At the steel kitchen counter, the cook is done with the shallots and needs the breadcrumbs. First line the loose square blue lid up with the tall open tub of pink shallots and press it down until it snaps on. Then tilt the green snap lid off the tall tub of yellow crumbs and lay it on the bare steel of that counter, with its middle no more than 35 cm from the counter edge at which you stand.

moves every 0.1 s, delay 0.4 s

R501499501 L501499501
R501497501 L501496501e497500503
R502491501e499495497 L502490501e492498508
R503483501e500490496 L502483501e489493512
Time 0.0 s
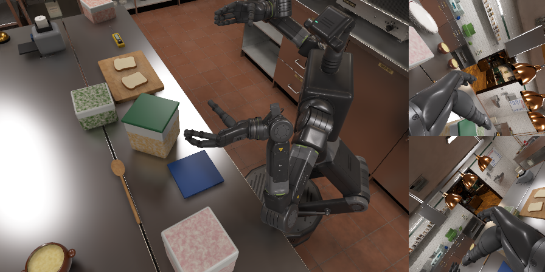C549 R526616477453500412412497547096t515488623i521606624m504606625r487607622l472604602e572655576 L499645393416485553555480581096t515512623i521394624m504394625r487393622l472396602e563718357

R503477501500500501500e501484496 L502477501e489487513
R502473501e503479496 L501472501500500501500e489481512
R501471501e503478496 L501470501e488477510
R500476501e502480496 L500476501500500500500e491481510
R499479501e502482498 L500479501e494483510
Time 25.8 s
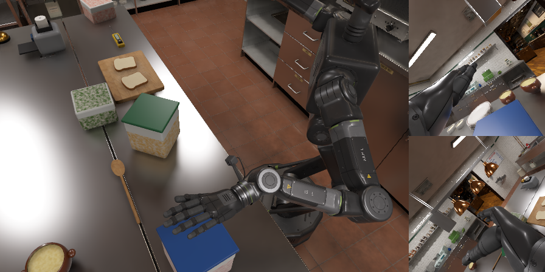C549 R526583477453500412412497547096t515488623i521606624m504606625r487607622l472604602e574627573 L492671326435564460556576533030t556396574i527356597m504346602r482355597l460377585e613680346

Lt519519511i496510510m499519515r500509508l500502502
Lt522547530i492523520m499572522r502549523l502522515
Lt500576544i490529521m501603489r506591504l511563514
Lt457591541i492528517m503586459r507591466l517579485
Lt441573523m503541455r505555448l514558462
Lt457543505r502516462l510524464
Lt482520497i500503501m500502493l505503483
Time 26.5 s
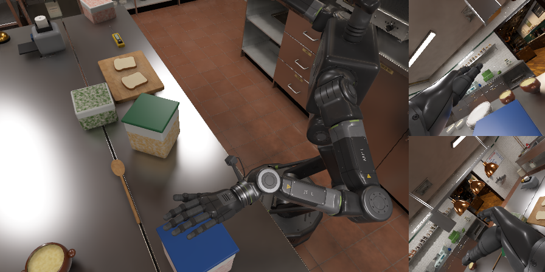C549 R526583477453500412412497547096t515488623i521606624m504606625r487607622l472604602e574627573 L491672326435565461556576533029t572413585i523366607m503371620r483369609l461382590e612680346

Lt491508498m500500495r501500496l502500494
L499497510500502501500t494494500i500505502l501499495e499505502
L497494526500506501500t495489501i500510502r500500499e497510504
L496492540500509500500t498486501i500515501
L495494548500510500500t499488496i500513497
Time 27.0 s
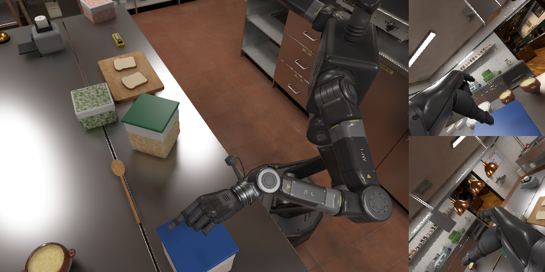C549 R526583477453500412412497547096t515488623i521606624m504606625r487607622l472604602e574627573 L491672326435565461556576533069t521509624i515394624m506457578r490460568l478462564e612680346

L495498551500511500500t500489489i500511491
L495501552500512501500t501488483i501511484
L495505552500512501500t501492486i501509486e494501500
L495508551500512500500t500495492i500503493e492499499
L494509550500512500500t499498499i499501501e490500499
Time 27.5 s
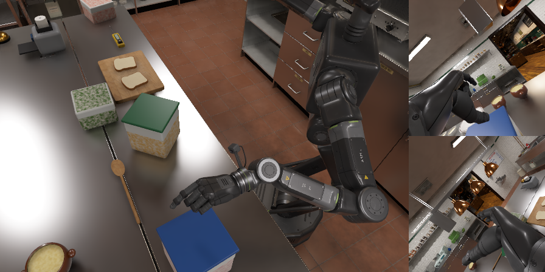C549 R526583477453500412412497547096t515488623i521606624m504606625r487607622l472604602e574627573 L490670341430564468559577526048t515497624i515410625m506457575r490460566l478461559e611682346

L494511551500512501500t500491498i500508498m500500497r500500498l501500499e488502500
L495512551500511501500t500498500i500502499m500500499r500500499l501500500
L495513550500511500500t500493498i501507497m500500498r500500498l500500499
L495513550500512500500t500504500i500496499m500500502r500500501l500500501
L495513549500512500500e481501502
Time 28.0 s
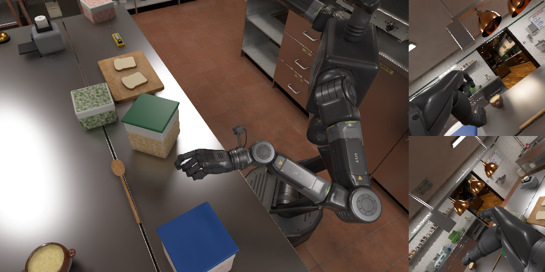C549 R526583477453500412412497547096t515488623i521606624m504606625r487607622l472604602e574627573 L487673368425563484562577513030t516484607i516421610m506457575r490460566l478461559e607683346

L495513550500512501500e478501503
L495513550500511501500
L495514550500511500500
L495513550500512500500
L495513549500512500500
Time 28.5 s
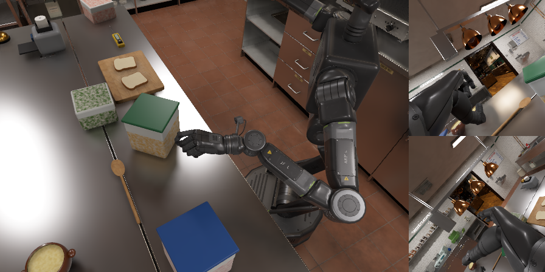C549 R526583477453500412412497547096t515488623i521606624m504606625r487607622l472604602e574627573 L484680395422563499563578500026t516481607i516424608m506457574r490460565l479461559e598685347

L495514549501512500500
L495513547501511501500e478518519
L495512543500510501500e481517519
L497508532500508500500e486512515
L499503516e494506507
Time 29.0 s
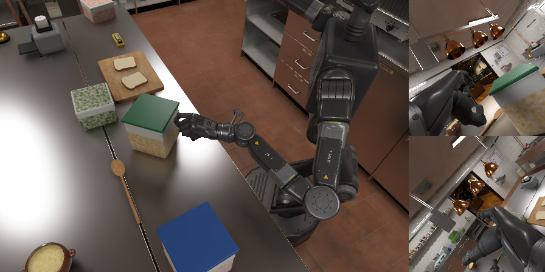C549 R525583477453500412412497547096t515488623i521606624m504606625r487607622l472604602e574627573 L481688422423562515561578487028t516483607i516423607m506457575r490460566l479461560e584689352

Le499502502
hold
hold
hold
hold
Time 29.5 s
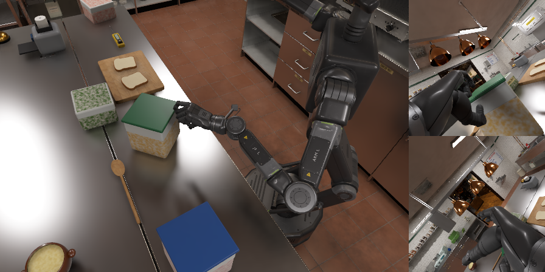C549 R525583478453500412412497547096t515488623i521606624m504606625r487607622l472604602e574627573 L479693441426562526558579479028t516483607i516423607m506457575r490460566l479461560e575697360

L502500500
hold
hold
hold
L487502505
L473505510
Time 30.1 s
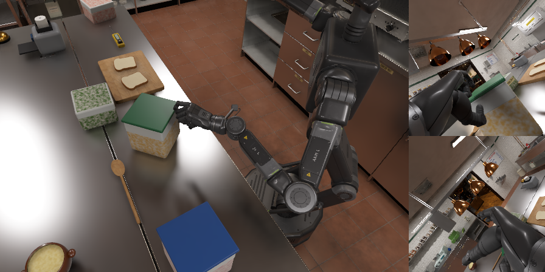C549 R525583477453500412412497547096t515488623i521606624m504606625r487607622l472604602e574627573 L479693440426562526558579479028t516483607i516423607m506457575r490460566l479461560e576697360

L472504511
L480501508
L487499505
L492498504
L496498503
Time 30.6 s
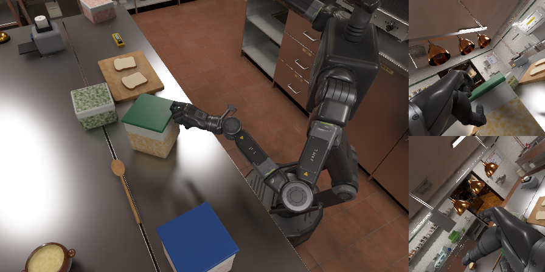C549 R526583477453500412412497547096t515488623i521606624m504606625r487607622l472604602e574627573 L474695442426562526558579479028t516483607i516423607m506457575r490460566l479461560e572699364

hold
hold
hold
L494456503e477474493
L488424505e461456492
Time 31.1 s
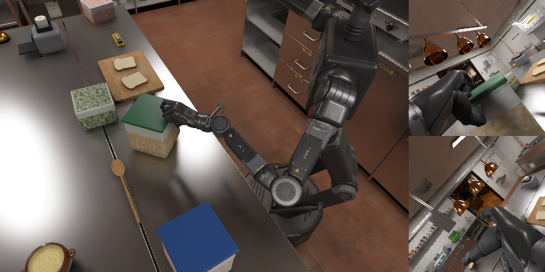C549 R525583477453500412412497547096t515488623i521606624m504606625r487607622l472604602e574627573 L466695444426562526558579479029t516483607i516423607m506457575r490460566l479461560e567700368

L493450503e476472495
L503507501e504503499
L505523500e511512500
hold
hold
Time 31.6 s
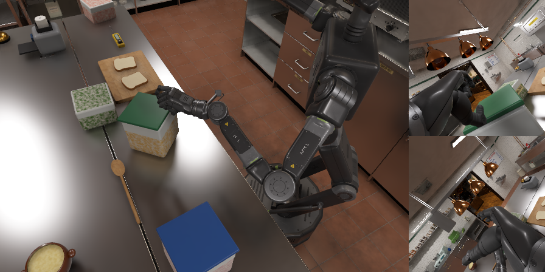C549 R525583477453500412412497547096t515488623i521606624m504606625r487607622l472604602e574627573 L463676446425561526558579479029t516484607i516423607m506457575r490460566l479461560e559691367

hold
hold
hold
hold
L502498501
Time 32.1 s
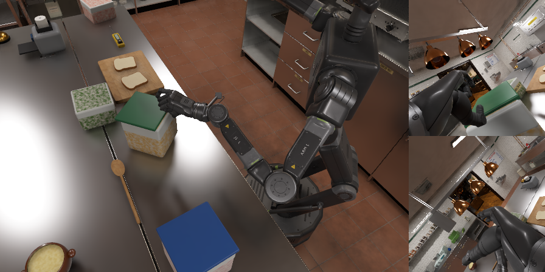C549 R525583477453500412412497547096t515488623i521606624m504606625r487607622l472604602e574627573 L464683445426562526558579479029t516483607i516423607m506457575r490460566l479461560e560692366

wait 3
L503510501
L506519499
L512511497
L517493495
L515475496
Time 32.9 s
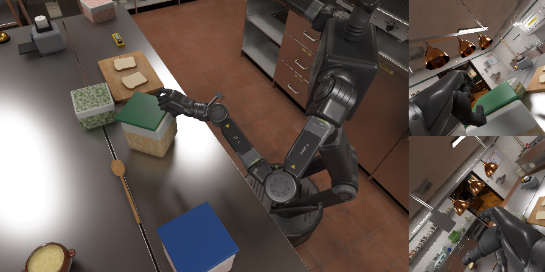C549 R525583478453500412412497547096t515488623i521606624m504606625r487607622l472604602e574627573 L464683445426562526558579479029t516483607i516423607m506457575r490460566l479461560e560692366

L510467498
L504474500
hold
hold
hold
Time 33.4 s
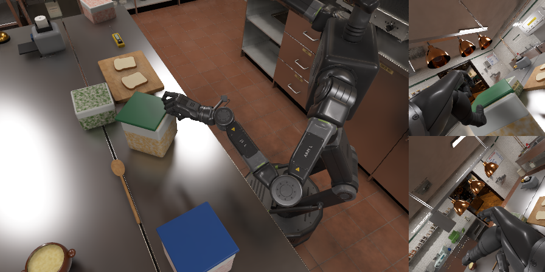C549 R525583477453500412412497547096t515488623i521606624m504606625r487607622l472604602e574627573 L470683444426562526558579479029t516483607i516423607m506457575r490460566l479461560e564692363

hold
Lt501502504i499497506m500500504r500500501
Lt502509512i500488514m499498520r500502512l501501504
Lt501519516i502478516m498478541r498488541l501500525
Lt497524512i504477510m498445545r496461554l497477546
Lt499519505i505486503m499446530r497435541l492443540
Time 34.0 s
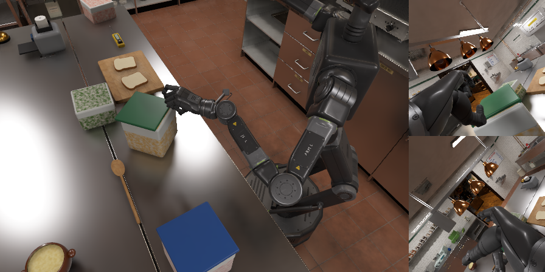C549 R525583477453500412412497547096t515488623i521606624m504606625r487607622l472604602e574627573 L470677443426562526558579479029t516483607i516422608m506457575r490460566l479461560e562689362

Lt499511500i504495500m500460510r499450517l492441519
Lt500504499i502499500m500482500r501473501l495457498
Lr501488498l500484495
L499497501t499497501i500503501m500502499r500499499l501502502
L488492505t499491501i500510501m500510499r500507499l501506503
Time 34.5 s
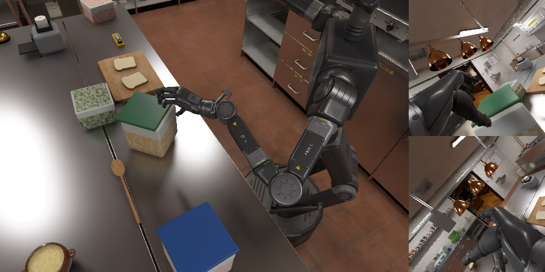C549 R525583478453500412412497547096t515488623i521606624m504606625r487607622l472604602e574627573 L470677443426562526558579479094t516510624i520395624m504406626r486414624l474426609e562689362

L474487509t500489501i500512501m500511500r500511500l500503502
L463492513499500497500t500494500i500504500m500505500r500504500l500502501
L458501515497501493500t500496500i500503500m500504501r500503500
L456508517496501490500t500496501m500502500r500501500e466486526
L457510516496500490500t500483501i500510501m500505500e467486529
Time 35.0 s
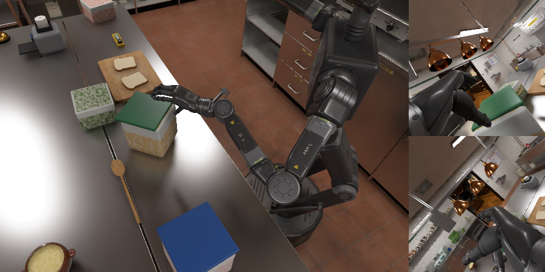C549 R526583477453500412412497547096t515488623i521606624m504606625r487607622l472604602e574627573 L467675444426562526558579479089t515506624i521402626m504402625r487403622l472404607e560689363

L465510514497500491500t500498500i500501500m500501500e474489526
L476510510498500493500t500490500i500504500m500503500
L487510506t500507499i500497499m500499500
L497511502499500499500i500498499m500499500
L508507498
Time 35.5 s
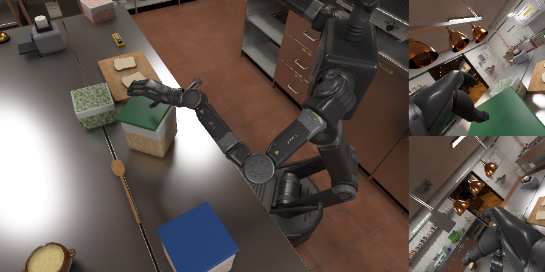C549 R525583478453500412412497547096t515488623i521606624m504606625r487607622l472604602e574627573 L446678451435572524567570475074t515497625i521408626m504408625r488407622l472406607e543684377

L516502494
L520501493t500505500
L521501493
L521501493t499507499
L520501494t499508499
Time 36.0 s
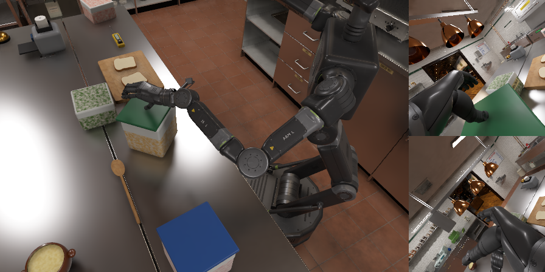C549 R525583478453500412412497547096t515488623i521606624m504606625r487607622l472604602e574627573 L441683453439576522572564473071t515494625i521408625m504408626r488407622l472406607e540683382

L513501497t499509499
Lt500508499
Lt500508499
L502502501
L502502501t500508499
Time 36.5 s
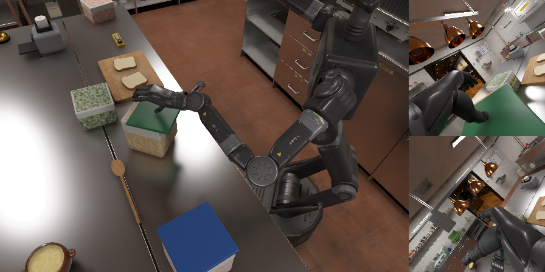C549 R525583477453500412412497547096t515488623i521606624m504606625r487607622l472604602e574627573 L451683450439576522571565473073t515496625i521408625m504408626r488407622l472406607e545684374

L502501501t500502500i500504501m500503500r500502500l500502501
L503493501t500494500i500509500m500508500r500508500l500508502
L506484499500500501500t500490500i500512500m500512500r500511500l500511502
L519484494502499507500t500489500i500510500m500512500r500511500l500511501
L534491489505499512500t500490500i500511500m500512500r500512500l500511500e528508476
L545498485506500516500t500490500i500505500m500505500r500506500l500504500
L548499484506501518500t500497500i500506500m500505500r500505500l500504500
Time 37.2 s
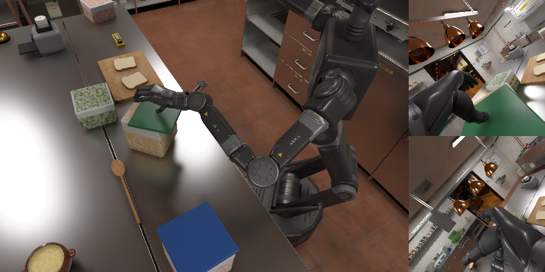C549 R525583477453500412412497547096t515488623i521606624m504606625r487607622l472604602e574627573 L452682449440577522572564473070t515496625i521412626m504411626r488410622l472408608e546683373

L549500485506501518500t500497500r500504500l500503500
L546501487507500517500t501496499i500503499m500503499
L536511490507500517500t500499500i500501500m500501500l500501500
L525524493506500517500t501494499i500504499m500502499e565565538
L513530496504499513500t500501500i500499500m499500500e558562554
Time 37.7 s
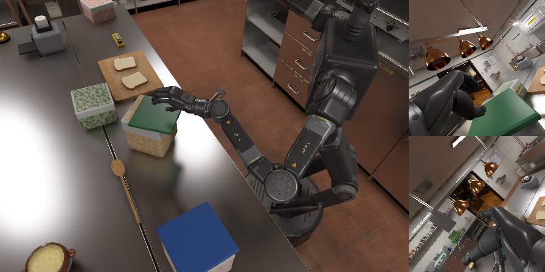C549 R526583477453500412412497547096t515488623i521606624m504606625r487607622l472604602e574627573 L468678443425560527556580479041t515481625i521425625m504425626r488424622l472422609e561688362

L506528499503499509500t500499500i500499500e546554567
L501525501502500507500t500502500m500499500l500501500e537547581
L500524502502500506500e529536588
L500515502e516519561
L501506502
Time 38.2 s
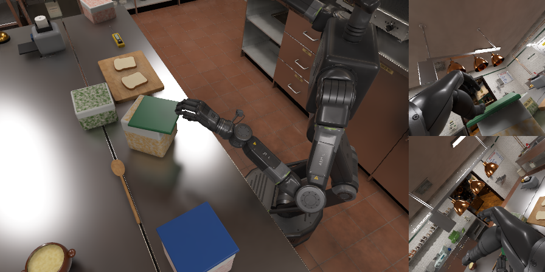C549 R526583477453500412412497547096t515488623i521606624m504606625r487607622l472604602e574627573 L483684438411533532531595489033t515477624i521430625m504429625r488428622l472425609e592715373

hold
hold
hold
hold
L494499505500498500500t500496500i500504500m500504500r500506500l500504500
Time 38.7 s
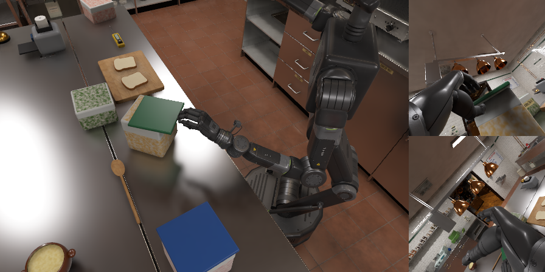C549 R526583478453500412412497547096t515488623i521606624m504606625r487607622l472604602e574627573 L484693439409524533523597491036t515479624i521428625m504428625r488428622l472425609e604730405

L487499509500495500500
L483499511500494500500t500496500i500504500m500504500r500506500l500505500
L484499511500494500500t500497500i500504500m500504500r500506500l501505500
L490499507t500497500i500504500m500504500r500506500l501506500
Lt500497500i500504500m500504500r500506500l500506500
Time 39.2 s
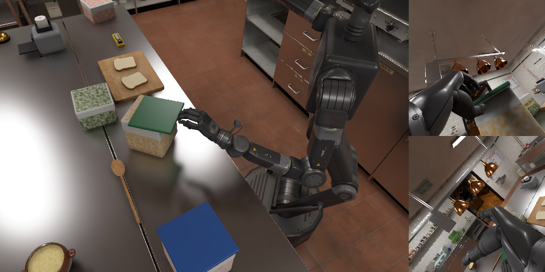C549 R526583477453500412412497547096t515488623i521606624m504606625r487607622l472604602e574627573 L483693439408524532523597492035t515479624i521428625m504428625r488429622l472426609e603730405

Lt499497500i500504500m500504500r500506500l500506500
Lt499497500i500504500m500504500r500506500l500506500
Lt500496500i500504500m500504500r500506500l500506500
Lt500496500i500505500m500504500r500506499l500506500
Lt500496500i500505500m500504500r500505499l500506500
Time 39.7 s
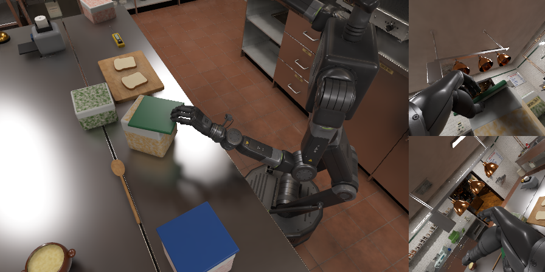C549 R525583478453500412412497547096t515488623i521606624m504606625r487607622l472604602e574627573 L476693443406524525523597494023t516473624i521435625m504435625r488439622l473435610e598730412

Lt500501500i500505500m500504500r500501499l500505500
Li500505500m500504500
Li500505500m500504500
Li500505500m500504500
Li500500499m500505500
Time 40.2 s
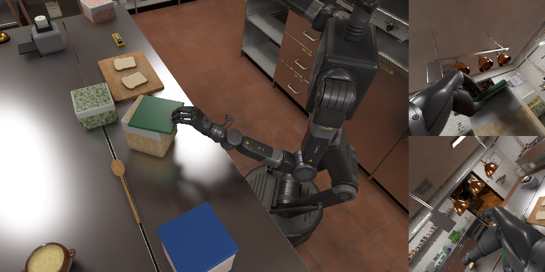C549 R525583478453500412412497547096t515488623i521606624m504606625r487607622l472604602e574627573 L476693443406524525523597494013t515470624i521442625m504441625r487446622l472444610e598730412

Lt500494499i500503499m500500499l500502500
Lt501489498i500504498m500500499
Lt501484496i499507497m500501498r500501500
Li499509497m500503498
L500500499t501486496m500504498l501501500
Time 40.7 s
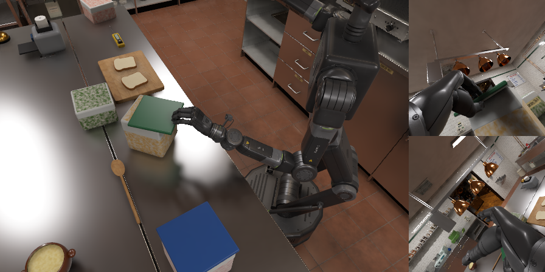C549 R526583478453500412412497547096t515488623i521606624m504606625r487607622l472604602e574627573 L476693443406524525523597494011t515472625i521447626m504446626r487446621l472447610e598730412

Lr500502499
hold
Li499510497
hold
hold
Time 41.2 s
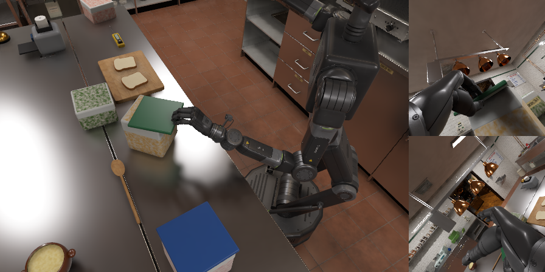C549 R525583478453500412412497547096t515488623i521606624m504606625r487607622l472604602e574627573 L476693443406524525523597494008t515469624i521446626m504445625r487446622l472449610e598730412

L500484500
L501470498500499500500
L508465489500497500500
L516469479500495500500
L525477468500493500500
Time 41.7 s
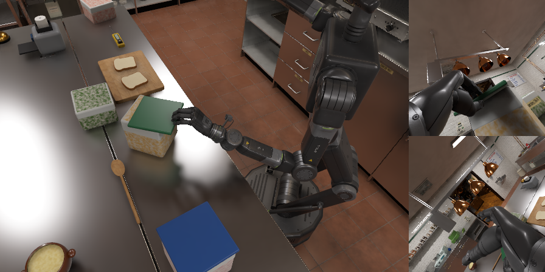C549 R526583478453500412412497547096t515488623i521606624m504606625r487607622l472604602e574627573 L476693442406524525523597494008t515470624i521447626m504446625r487447621l473450610e598730412

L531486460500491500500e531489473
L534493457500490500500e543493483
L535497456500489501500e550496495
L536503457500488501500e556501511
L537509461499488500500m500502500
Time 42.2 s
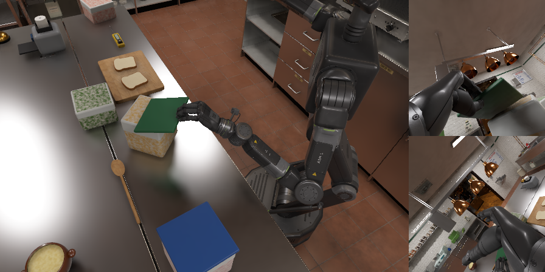C549 R525583477453500412412497547096t515488623i521606624m504606625r487607622l472604602e574627573 L483679431405525517524597496007t515469624i521447626m504446624r487447621l473450610e594722384

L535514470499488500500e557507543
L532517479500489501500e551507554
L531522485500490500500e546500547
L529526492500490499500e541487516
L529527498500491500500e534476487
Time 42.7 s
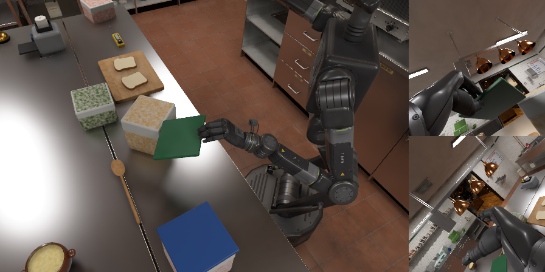C549 R526583477453500412412497547096t515488623i521606624m504606625r487607622l472604602e574627573 L502680408403525498525597500008t515469624i521447626m504446625r487447621l473450610e620719383

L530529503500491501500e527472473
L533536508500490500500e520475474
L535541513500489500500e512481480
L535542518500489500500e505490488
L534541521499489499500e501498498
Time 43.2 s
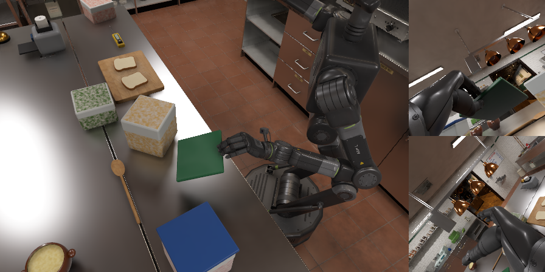C549 R526583478453500412412497547096t515488623i521606624m504606625r487607622l472604602e574627573 L518692403405524481524597504007t515469624i521447626m504446625r487447621l473450610e644716395

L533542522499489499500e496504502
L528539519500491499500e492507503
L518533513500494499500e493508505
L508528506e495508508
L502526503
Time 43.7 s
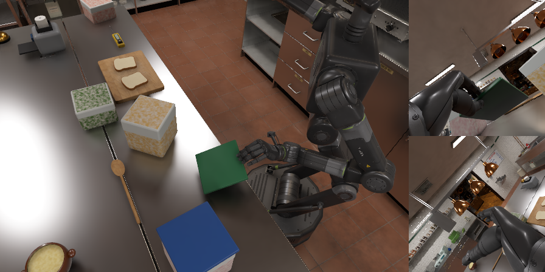C549 R526583477453500412412497547096t515488623i521606624m504606625r487607622l472604602e574627573 L537713410410524463522597509007t515469624i521447626m504446625r487447621l473450610e650707387

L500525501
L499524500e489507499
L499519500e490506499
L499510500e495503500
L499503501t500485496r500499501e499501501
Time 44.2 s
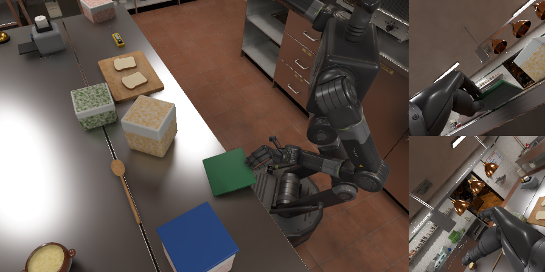C549 R526583478453500412412497547096t515488623i521606624m504606625r487607622l472604602e574627573 L545729414413523456521597510008t515470624i521448626m504446625r487447621l473450610e647711390

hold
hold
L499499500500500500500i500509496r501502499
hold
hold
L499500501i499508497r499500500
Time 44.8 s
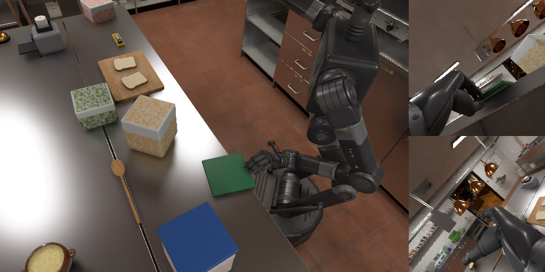C549 R526583478453500412412497547096t515488623i521606624m504606625r487607622l472604602e574627573 L545735414413523456521597510008t515470625i521447626m504446625r487446622l473450610e644713390

Lt500490497i499505498m500501500r499500500
Lt500498500i500501500m500501500r501500500
Lt500501500i500499500m500499500r501500500l500499500
Lt500502500i500499500m500498500r500499500l500498500
Lt500502500i500498500m500497500r500498500l500497500
Lt500502500i500498500m500497500r500497500l500497500
Lt500505499i500491499m500491500r500491500l500492500
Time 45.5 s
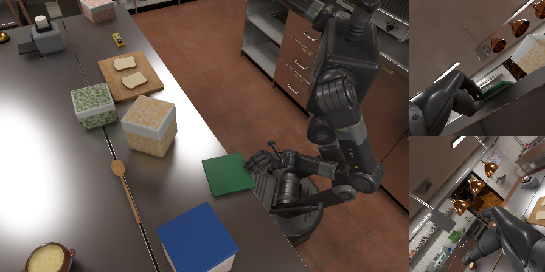C549 R526583478453500412412497547096t515488623i521606624m504606625r487607622l472604602e574627573 L544735414413523456520597510009t515471625i522447626m504447625r487447621l473450610e643713390

Lt500508499i500483499m500486500r500485500l500483500
Lt500508499m500486500r500488500l500484500
Lt500504500r500489500
Lt501499500i499497500l500492499
hold
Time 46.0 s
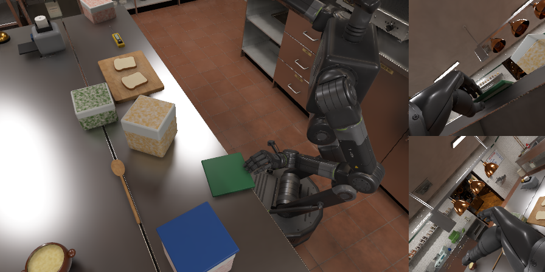C549 R526583478453500412412497547096t515488623i521606624m504606625r487607622l472604602e574627573 L544735414413523456521597510016t515474625i522443626m504442625r488443621l473446610e643713390

hold
hold
L502500502
L511500506500500499500
L517499509501500498500e506495497
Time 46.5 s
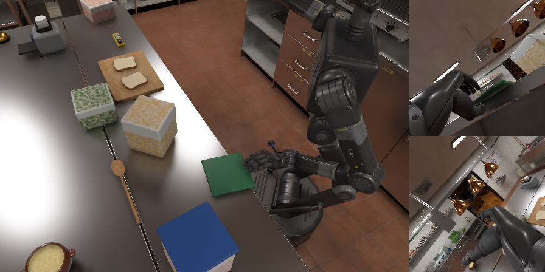C549 R526583478453500412412497547096t515488623i521606624m504606625r487607622l472604602e574627573 L544735414413523456521597510036t515479624i521428625m504428625r488427621l473427609e643713390

L515496508503500494500e505492491
L508492504505500490500e508489491
L501489500506500487500e512487494
L497488498507500485500e514486495
L496487498508500484500e514487497
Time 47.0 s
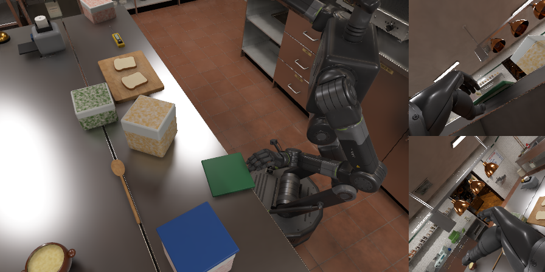C549 R526583478453500412412497547096t515488623i521606624m504606625r487607622l472604602e574627573 L548735416413525456522597511036t515479624i521428625m504428625r488427621l473425609e645712390

L495487497508500484500e512489498
L491490495506500488500
L485493493504500492500
L481496492
L478498491
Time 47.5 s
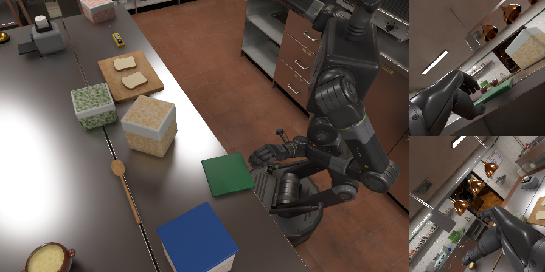C549 R526583477453500412412497547096t515488623i521606624m504606625r487607622l472604602e574627573 L550731416422549461544587522036t515479624i521428625m504428625r488427621l473425609e651706386

L478499490500500500500
L479499490
L479499490
L481499491
L489499495
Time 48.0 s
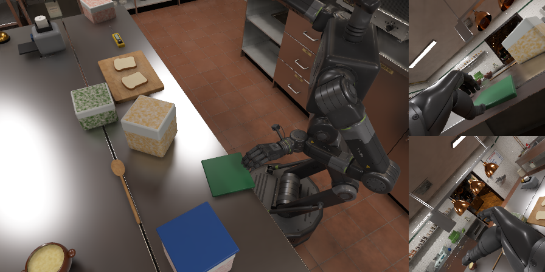C549 R526583478453500412412497547096t515488623i521606624m504606625r487607622l472604602e574627573 L543729412430561464555579527036t515479624i521428625m504428625r488427621l473425609e650706385

L496499499
hold
hold
L500500501
L500500501t500501500i500499500m500499500r500499500l500499500
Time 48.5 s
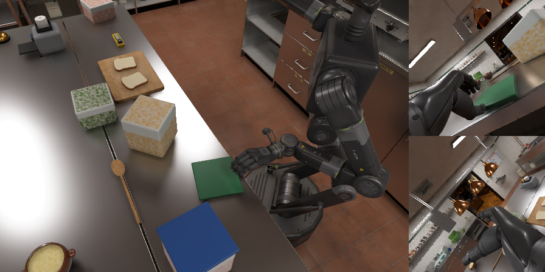C549 R526583477453500412412497547096t515488623i521606624m504606625r487607622l472604602e574627573 L533728407430562464555579527036t515479624i521428625m504428625r488427621l473425609e644710384

L511496507t500507500i500493500m500493500r500494500l500494500
L527489515t500512500i500488500m500488500r500488500l500488500
L535483519t500514500i500486500m500486500r500487500l500489501
L535480519i500491500
L524485513
Ll500498499
